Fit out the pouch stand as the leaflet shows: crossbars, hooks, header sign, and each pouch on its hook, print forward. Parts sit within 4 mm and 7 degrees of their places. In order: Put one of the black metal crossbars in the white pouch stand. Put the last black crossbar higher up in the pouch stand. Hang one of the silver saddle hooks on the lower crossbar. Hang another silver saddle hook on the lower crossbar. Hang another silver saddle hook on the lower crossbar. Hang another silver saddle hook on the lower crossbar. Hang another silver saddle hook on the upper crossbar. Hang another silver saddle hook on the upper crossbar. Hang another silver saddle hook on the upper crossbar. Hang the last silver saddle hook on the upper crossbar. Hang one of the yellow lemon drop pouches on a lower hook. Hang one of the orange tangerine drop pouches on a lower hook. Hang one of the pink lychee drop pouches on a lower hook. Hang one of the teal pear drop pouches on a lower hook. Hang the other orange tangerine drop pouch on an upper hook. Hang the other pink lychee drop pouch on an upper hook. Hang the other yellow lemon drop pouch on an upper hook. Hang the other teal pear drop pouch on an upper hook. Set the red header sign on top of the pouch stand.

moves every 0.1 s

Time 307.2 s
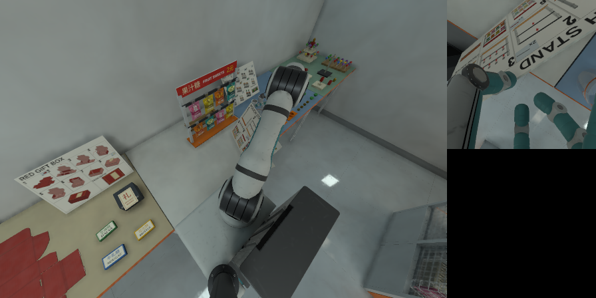C555 R573665423474596491591527530030t500477646i613464629m513519646r487519647l388464630e547562346

R493510497
R489518496
R488524495501499500500
R487526494
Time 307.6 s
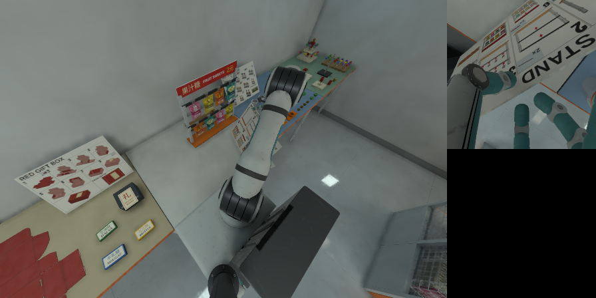C555 R569672422474596491591527531030t500477646i613464629m513519646r487519647l388464630e546563347

R485527494
R485525494
R488520495
R493512496t500503500m499498500r502497500l499500499
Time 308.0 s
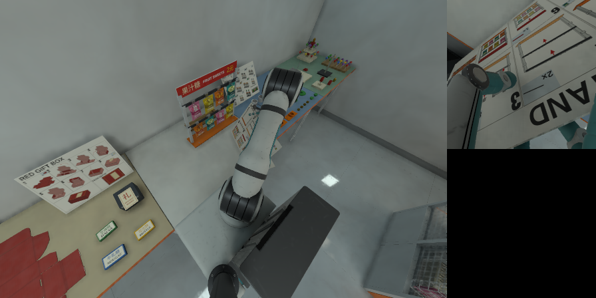C555 R563683420474596491591527531030t500477646i613464629m513519646r487519647l388464630e545565349

R497505497t500505500m497496500r503495500
hold
Rt500505500m497496500r503495499l498499498
Rt500505500m497496500r503495499
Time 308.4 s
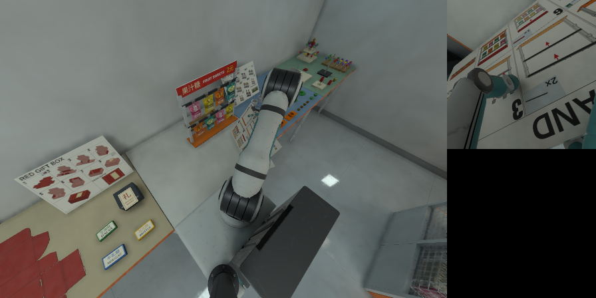C555 R563685420474596491591527531019t500482646i613464629m511515647r490514647l389464631e544565350

Rt500505500m497496500r503496500
Rt500505500m497496500r503496500
Rt500505500m497496500r503496500
Rt500505500m497496500r503496500
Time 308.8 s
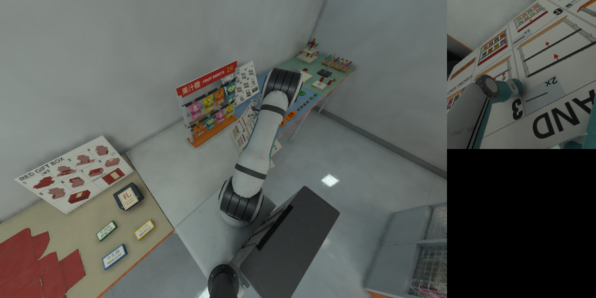C555 R563685420474596491591527531008t500488647i613464629m508510647r493509647l388464630e545565350

Rt500500499m496495500r503496500
Rm496495501r505495502
Rt500501499m495494501r505495501
Rt500510496i498500502m494493494r506493493l501500500
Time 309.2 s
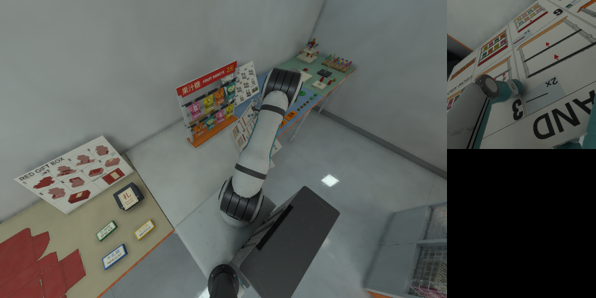C555 R563685420474596491591527531004t500489646i613464629m507507650r494507650l388464630e545565350

Rt500518490i495501505m489487487r511487486l503501503
Rt500524484i494502505m485484481r514483481l506502505
Rt500520485i494502505l506502505
R497496498t500519487i494502505m486481483r515481483l506502505
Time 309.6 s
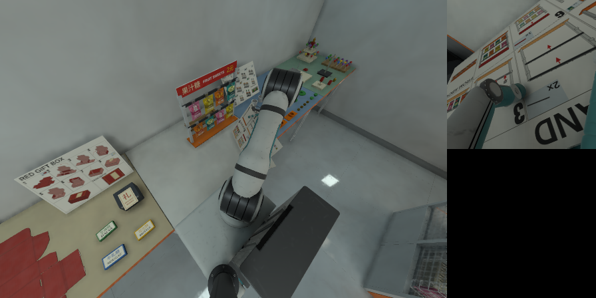C555 R563685420474596491591527531000t500494644i607465635m506507647r494507648l394466635e545565350

R491493496i494502505l506502505
R485490494i494502504
R482487493
R484485494i496501502r514480483
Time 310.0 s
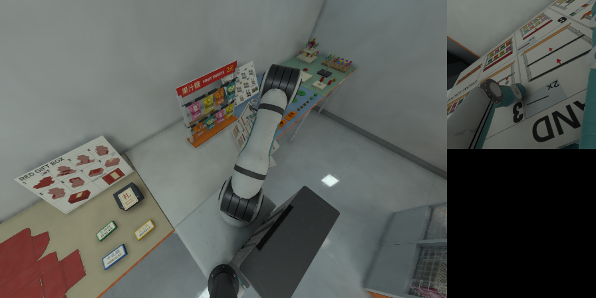C555 R557682418474596492591527531000t500494645i599468640m506507647r495507648l400467640e541561347

R490484496i494502503
R494487497500498501500i493502504m486481484
R494492496499494501500t500520486i493502504r514481483
R492497496499490500500
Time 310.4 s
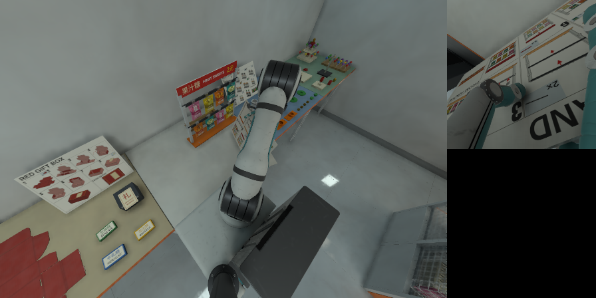C555 R554677417474596490590528535000t500494645i593470644m506507647r494507647l400467640e539558346

R491498495500487500500
R489498495500484500500
R488498495500482500500
R488499495500480500500
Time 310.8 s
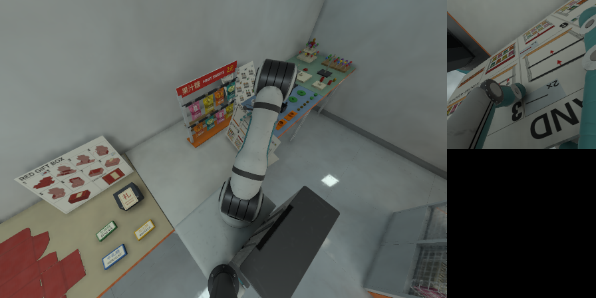C555 R549677415478596484580527554000t500494645i590470645m506507647r494507647l400467640e536557346

R487498495500479501500
R487498495500477501500
R487498496500476500500
R487498497500476500500
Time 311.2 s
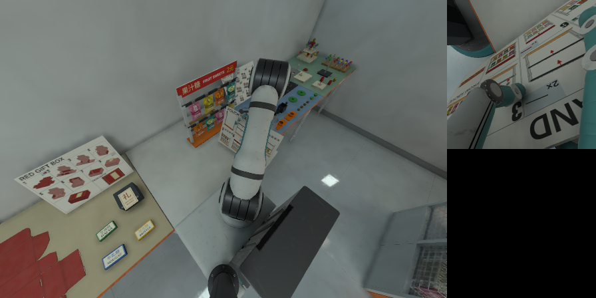C555 R544677414483596478557528578000t500494645i590470645m506507647r494507647l400467640e532557347

R488498498500475500500
R488498498500474500500
R489499498500474500500
R490498499500474500500
